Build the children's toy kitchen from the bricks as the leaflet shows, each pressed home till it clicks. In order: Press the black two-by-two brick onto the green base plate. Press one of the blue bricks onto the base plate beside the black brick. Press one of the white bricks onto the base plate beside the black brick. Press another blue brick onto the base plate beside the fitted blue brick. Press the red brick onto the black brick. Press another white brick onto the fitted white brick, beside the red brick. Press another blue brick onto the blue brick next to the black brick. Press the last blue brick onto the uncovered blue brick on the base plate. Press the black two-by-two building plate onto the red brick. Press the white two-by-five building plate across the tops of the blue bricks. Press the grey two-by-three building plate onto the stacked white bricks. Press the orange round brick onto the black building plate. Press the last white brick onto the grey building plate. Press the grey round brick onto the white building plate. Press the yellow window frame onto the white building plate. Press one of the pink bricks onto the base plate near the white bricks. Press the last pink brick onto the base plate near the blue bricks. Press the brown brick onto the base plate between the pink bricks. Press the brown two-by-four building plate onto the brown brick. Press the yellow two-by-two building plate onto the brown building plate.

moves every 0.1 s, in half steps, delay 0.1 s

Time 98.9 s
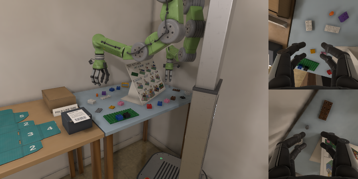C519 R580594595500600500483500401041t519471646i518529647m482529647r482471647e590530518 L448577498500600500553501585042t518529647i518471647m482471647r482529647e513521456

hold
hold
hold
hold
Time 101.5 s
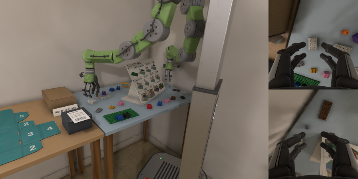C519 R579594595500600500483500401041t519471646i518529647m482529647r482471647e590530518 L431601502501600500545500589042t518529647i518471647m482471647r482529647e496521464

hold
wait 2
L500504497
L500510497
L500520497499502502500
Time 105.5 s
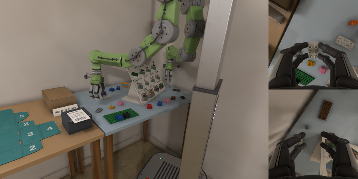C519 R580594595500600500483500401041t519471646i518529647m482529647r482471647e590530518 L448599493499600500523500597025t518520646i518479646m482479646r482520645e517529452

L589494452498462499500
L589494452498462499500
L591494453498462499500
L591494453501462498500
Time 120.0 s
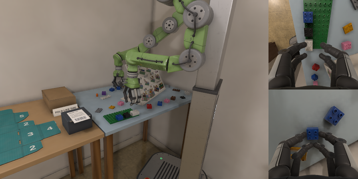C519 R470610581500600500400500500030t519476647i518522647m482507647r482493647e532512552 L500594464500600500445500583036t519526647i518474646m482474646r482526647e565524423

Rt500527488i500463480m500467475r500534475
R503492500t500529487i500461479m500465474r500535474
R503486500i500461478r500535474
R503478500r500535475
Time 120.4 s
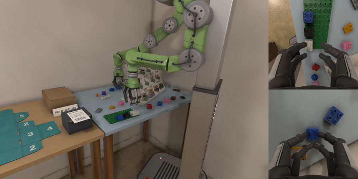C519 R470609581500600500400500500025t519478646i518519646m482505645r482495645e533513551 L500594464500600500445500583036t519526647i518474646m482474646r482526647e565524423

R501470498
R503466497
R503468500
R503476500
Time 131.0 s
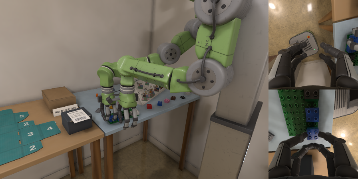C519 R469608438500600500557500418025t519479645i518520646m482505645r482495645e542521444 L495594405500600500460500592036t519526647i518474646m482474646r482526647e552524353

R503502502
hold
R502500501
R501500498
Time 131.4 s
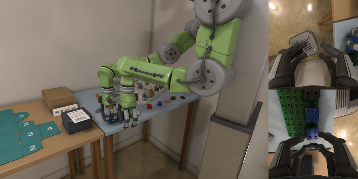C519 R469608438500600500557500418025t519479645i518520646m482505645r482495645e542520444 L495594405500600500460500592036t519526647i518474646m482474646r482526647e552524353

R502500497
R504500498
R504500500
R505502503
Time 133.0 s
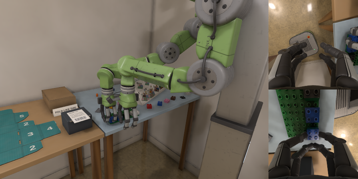C519 R469609438501600500557500418028t519478645i518521646m482506646r482494646e541520444 L495594405500600500460500592036t519526647i518474646m482474646r482526647e552524353

Rt500499500i500501500m500501500r500499500
R503496499t500498500i500502500m500502500r500498500
Rt500492500i500506500m500511500r500489500
Rt500492501i500506500m500517500r500483500
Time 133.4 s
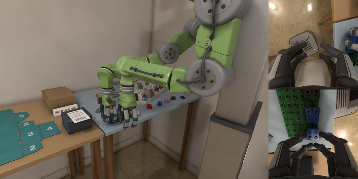C519 R469609438501600500557499418031t519476645i518523646m482508646r482492646e541520444 L495594405500600500460500592036t519526647i518474646m482474646r482526647e552524353

Rt500495502i500503501m500516501r500484501
Rt500499501i500499501
Rt500502500
Rt500504500m500502500r500498500
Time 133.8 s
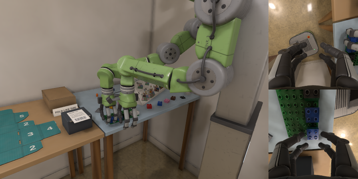C519 R469609438501600500557500418042t519469647i518527647m482524647r482475647e541520444 L495594405500600500460500592036t519526647i518474646m482474646r482526647e552524353

Rt500504500
R502492501m500501500r500499500
R503480502t500499500i500503500m500503500r500497500
R503462502m500503500
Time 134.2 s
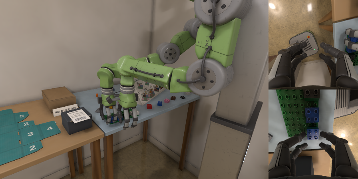C519 R469609438500600500557500418037t519473646i518526647m482526647r482474647e542520444 L495594405500600500460500592036t519526647i518474646m482474646r482526647e552524353

R510452506500496500500
R531452522500486500500
R556464539500476500500
R570480551500468500500
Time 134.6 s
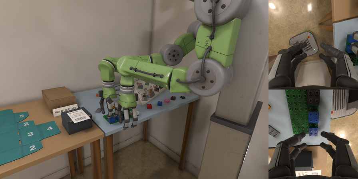C519 R473598441500600500562500422041t519472646i518529647m482529647r482472647e552525447 L495594405500600500460500592036t519526647i518474646m482474646r482526647e552524353

R576492557501464498500
R579498559501464498500
R579500559501464498500
R578502560501462498500
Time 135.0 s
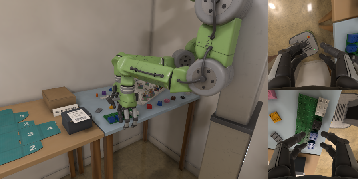C519 R489596453500600500580500440042t519472646i518529647m482529647r482471647e568530450 L495594405500600500460500592036t519526647i518474646m482474646r482526647e552524353

R579502559501462498500
R578502558500464500500
R577502559500464500500
R577502559501464498500
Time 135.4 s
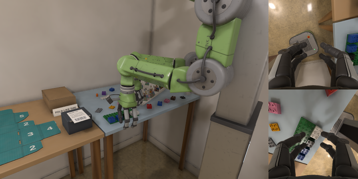C519 R506597466499600499594500465042t519472646i518529647m482529647r482471647e583532451 L495594405500600500460500592036t519526647i518474646m482474646r482526647e552524353

R574502556501464498500
R569504553501466498500
R563508547501470498500
R552510538503474499500
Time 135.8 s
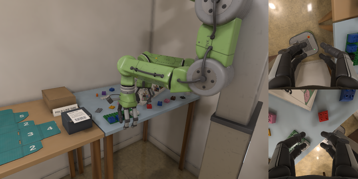C519 R521597479500600499599500490042t519472646i518529647m482529647r482471647e593531449 L495594405500600500460500592036t519526647i518474646m482474646r482526647e552524353

R542512531503480499500
R529512521501486498500
R517510514500492500500
R510508506500496500500
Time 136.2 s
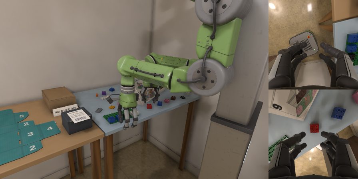C519 R529600485500600500600500504042t519472646i518529647m482529647r482471647e596531448 L495594405500600500460500592036t519526647i518474646m482474646r482526647e552524353

hold
hold
R500500500
hold
hold
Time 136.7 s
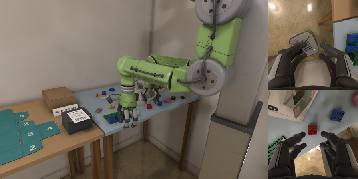C519 R530601485500600500600500505042t519472646i518529647m482529647r482471647e596531447 L495594405500600500460500592036t519526647i518474646m482474646r482526647e552524353

hold
hold
hold
R498500499
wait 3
R500504500
R500510500
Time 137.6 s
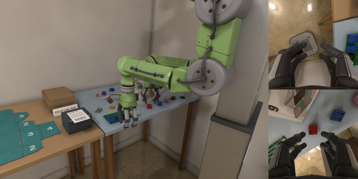C519 R529601485500600500600500505042t519472646i518529647m482529647r482471647e596531448 L495594405500600500460500592036t519526647i518474646m482474646r482526647e552524353

R500520500500498500500
R500528500
R500530500
R501528498502500501500
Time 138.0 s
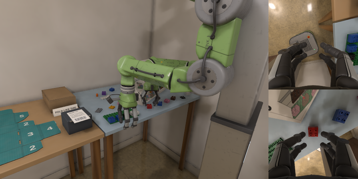C519 R529607485500600500600500506042t519472646i518529647m482529647r482471647e595532448 L495594405500600500460500592036t519526647i518474646m482474646r482526647e552524353

R501520498
R500512500t500503500i500496500m500497500r500503500
R500506500t500505500i500494500m500495500r500505500
R503504499r500505500
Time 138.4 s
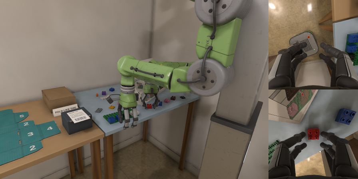C519 R529610485500600500600500506036t519474646i518526647m482527647r482474647e595533448 L495594405500600500460500592036t519526647i518474646m482474646r482526647e552524353

Rt500505500i500494500m500495500r500505500
Rt500505500i500494500m500495500r500505500
R500500500t500505500i500494499m500495500r500505500
Rt500499500i500499499m500495500r500505500
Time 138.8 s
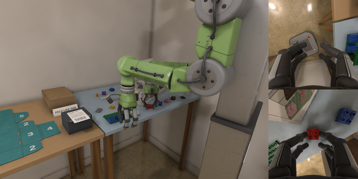C519 R529610485500600500600500506028t519478647i518523647m482521647r482479647e595533448 L495594405500600500460500592036t519526647i518474646m482474646r482526647e552524353

Rm500495500r500505500
Rm500495500r500505500
Rm500495500r500505500
Rm500495500r500505500
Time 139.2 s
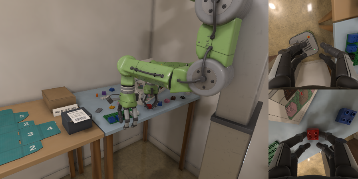C519 R529610485500600500600500506030t519476647i518523647m482515647r482485647e595533448 L495594405500600500460500592036t519526647i518474646m482474646r482526647e552524353

Rm500495500r500505500
Rm500495500r500505500
Rm500495500r500505500
Rm500495500r500505500
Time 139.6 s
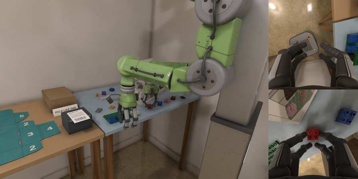C519 R529610485500600500600500506030t519476647i518522647m482510647r482491647e595533448 L495594405500600500460500592036t519526647i518474646m482474646r482526647e552524353

Rm500495500r500505500
Rt500507498i500491497m500492496r500508496
Rt500518493i500475490m500478487r500522487
R501498498t500528488i500463481m500466476r500534476
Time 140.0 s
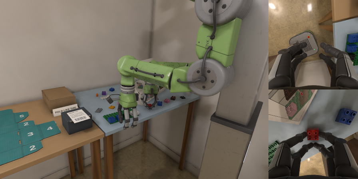C519 R529610485500600500600500506027t519478646i518521646m482506646r482495646e595533448 L495594405500600500460500592036t519526647i518474646m482474646r482526647e552524353

R501494498t500529486i500461479m500465474r500535474
R500488500i500461478m500465474r500535474
R500478500
R500470500m500465475
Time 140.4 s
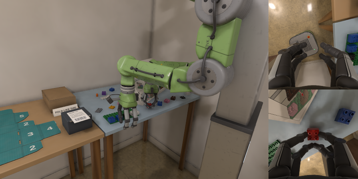C519 R529608485500600500600500506025t519480646i518520646m482505645r482495645e595533448 L495594405500600500460500592036t519526647i518474646m482474646r482526647e552524353

R500468500
R501470498
R500476500
R500486500
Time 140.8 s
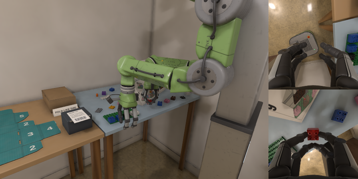C519 R529602485500600500600500506025t519480646i518520646m482505645r482495645e596532447 L495594405500600500460500592036t519526647i518474646m482474646r482526647e552524353

R502494501
hold
hold
hold
R496498495500498500500
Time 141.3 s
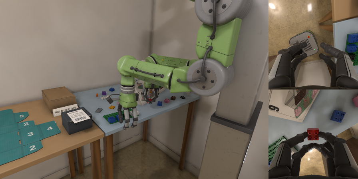C519 R529601485500600500600500506025t519480646i518520646m482505645r482495645e596531447 L495594405500600500460500592036t519526647i518474646m482474646r482526647e552524353

R489496487500494500500
R479492477500490500500
R469488469500486500500
R456484457500480500500
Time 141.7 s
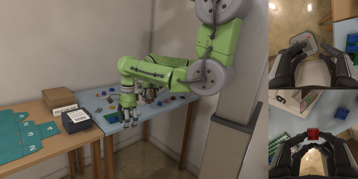C519 R525599481500600501599500513025t519480646i518520646m482505645r482495645e595531448 L495594405500600500460500592036t519526647i518474646m482474646r482526647e552524353

R445482443500474500500
R440482436498470499500
R434482433497470501500
R433488432499470502500
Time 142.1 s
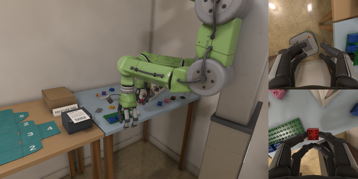C519 R512596468501600501594499533025t519480646i518520646m482505645r482495645e587530450 L495594405500600500460500592036t519526647i518474646m482474646r482526647e552524353

R434496433499468502500
R440502439497470501500
R448506445497476501500
R464516461499484502500
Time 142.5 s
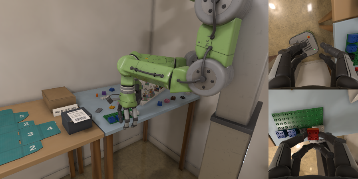C519 R499596454501600500585499552025t519480646i518520646m482505645r482495645e575529450 L495594405500600500460500592036t519526647i518474646m482474646r482526647e552524353

R479526477499490502500
R493528489
R499520497499498502500
R502510501
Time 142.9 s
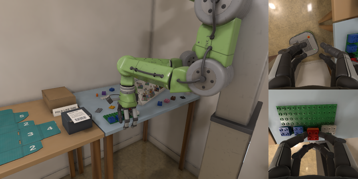C519 R496601451501600500583499556025t519480646i518520646m482505645r482495645e572530449 L495594405500600500460500592036t519526647i518474646m482474646r482526647e552524353

hold
R502500501500500500500
hold
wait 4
R501502498499500502500
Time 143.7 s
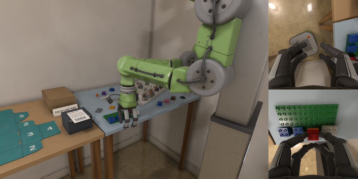C519 R496602451500600500582500557025t519480646i518520646m482505645r482495645e572530449 L495594405500600500460500592036t519526647i518474646m482474646r482526647e552524353

R499504497498498503500
R499506497
R500506500
hold
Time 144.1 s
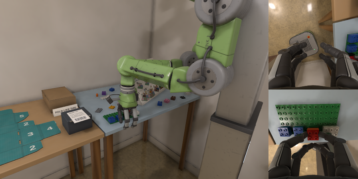C519 R495603450499600499582501558025t519480646i518520646m482505645r482495645e573530449 L495594405500600500460500592036t519526647i518474646m482474646r482526647e552524353

hold
R500500500
R501500498
hold
R505502498
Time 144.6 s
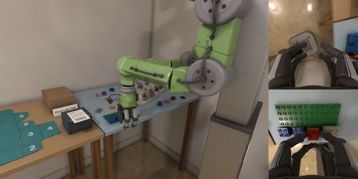C519 R495603450499600499582501557025t519480646i518520646m482505645r482495645e572530449 L495594405500600500460500592036t519526647i518474646m482474646r482526647e552524353

R504502500
R503502502
R502508501
R502512501
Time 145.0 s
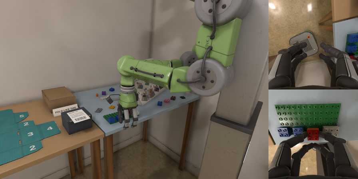C519 R495604450499600499582502557025t519480645i518521646m482505645r482495645e572531449 L495594405500600500460500592036t519526647i518474646m482474646r482526647e552524353

R503518499
R503522499
hold
hold
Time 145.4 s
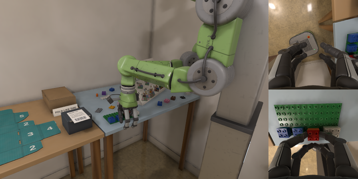C519 R495605450498600500582502557025t519480645i518521645m482505645r482495645e572531449 L496594405500600500460500592036t519526647i518474646m482474646r482526647e552524353

hold
R502508501t500521491i500468486m500472482r500528482
R503500499t500507498i500488497m500490495r500510495
R501498498t500499500i500500501m500501500r500499500
R500498500t500499500i500501500m500501500r500499500
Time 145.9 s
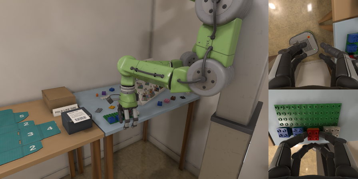C519 R495604450499600500582501557027t519479646i518522646m482506645r482494646e572531449 L495594405500600500460500592036t519526647i518474646m482474646r482526647e552524353

Rt500499500i500501500m500501500r500499500
R503498499t500499499i500501499m500501499r500499499
R503498499t500495500i500505500m500507500r500493500
Rt500491500i500508500m500514500r500486500
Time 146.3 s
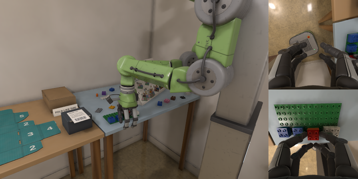C519 R495604450499600499582501557032t519476645i518524646m482509645r482492645e572531449 L495594405500600500460500592036t519526647i518474646m482474646r482526647e552524353

Rt500493501i500506500m500517501r500483501
Rt500497501i500502501m500513501r500487501
Rt500502501i500498501r500492501
Rt500504500i500496500
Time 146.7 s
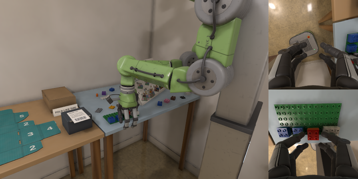C519 R495604450499600499582501558043t519470646i518530647m482524646r482475646e572531449 L495594405500600500460500592036t519526647i518474646m482474646r482526647e552524353

Ri500497500m500502500
R502492501
R502480501t500498500i500502500m500503500r500497500
R502462501i500502500
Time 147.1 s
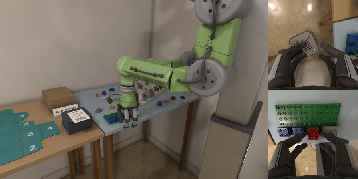C519 R495602450499600499582501558038t519473646i518527647m482527646r482474647e573530449 L495594405500600500460500592036t519526647i518474646m482474646r482526647e552524353

R508448507500502500500
R527452529500504500500
R548466553500508500500m500501500
R565484569500510500500
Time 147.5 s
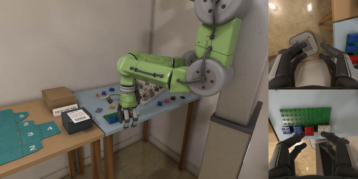C519 R500593456498600499584502555042t519471646i518529647m482528646r482471647e578529450 L495594405500600500460500592036t519526647i518474646m482474646r482526647e552524353

R574496576501510498500
R576504577501510498500
R577504576501510498500
R577506576501510498500
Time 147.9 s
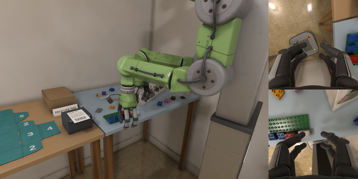C519 R516593473498600499588502548042t519471646i518529647m482529646r482471647e590530450 L495594405500600500460500592036t519526647i518474646m482474646r482526647e552524353

R576506577501510498500
R572506580501510498500
R569504585503510499500
R559506591504510498500
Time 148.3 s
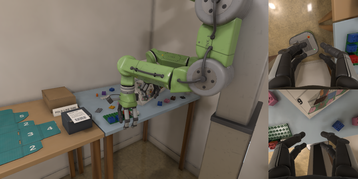C519 R532593490498600499591502542042t519471646i518529647m482529646r482471647e596529447 L495594405500600500460500592036t519526647i518474646m482474646r482526647e552524353

R549506597502512497500
R541506599501512498500
R540504601501510498500
R550504595501510498500
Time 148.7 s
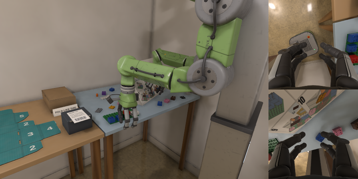C519 R541595512499600499594501534042t519471646i518529647m482529646r482471647e590529453 L495594405500600500460500592036t519526647i518474646m482474646r482526647e552524353

R564504587503510499500
R577506576503510499500
R583504568501510498500
R587504565501510498500
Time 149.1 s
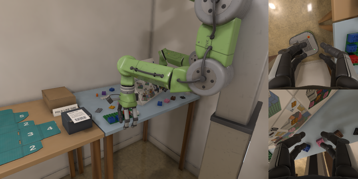C519 R557596529499600499596501527042t519471646i518529647m482529646r482471647e589529459 L495594405500600500460500592036t519526647i518474646m482474646r482526647e552524353

R588504564503510499500
R588504564502512497500
R588504564502512497500
R590504560501510498500
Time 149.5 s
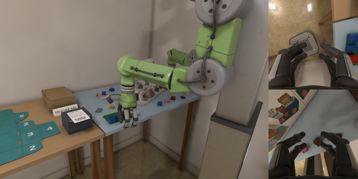C519 R575597543499600499598501518042t519471646i518529647m482529646r482471647e590528467 L495594405500600500460500592036t519526647i518474646m482474646r482526647e552524353

R594504553501510498500
R596502545501510498500
R598502537501510498500
R594502533501510498500
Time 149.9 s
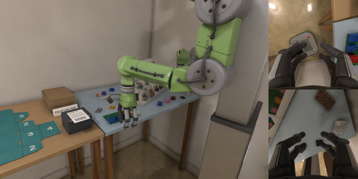C519 R596598553499600499599501511042t519471646i518529647m482529646r482471647e594526477 L495594405500600500460500592036t519526647i518474646m482474646r482526647e552524353

R584504527501508498500
R569504521501508498500
R556508515501506498500
R538510510
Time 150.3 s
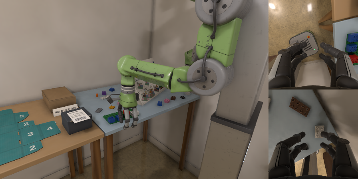C519 R612599558499600499600501505042t519471646i518529647m482529646r482471647e600524484 L496594405500600500460500592036t519526647i518474646m482474646r482526647e552524353

R522508506501502498500
R509504500
R504500500
hold
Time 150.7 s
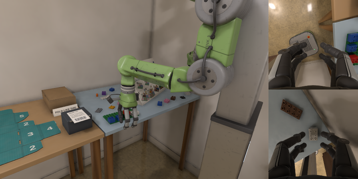C519 R615601560500600499600500504042t519471646i518529647m482529646r482471647e601524486 L496594405500600500460500592036t519526647i518474646m482474646r482526647e552524353

hold
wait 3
R498498496
hold
hold
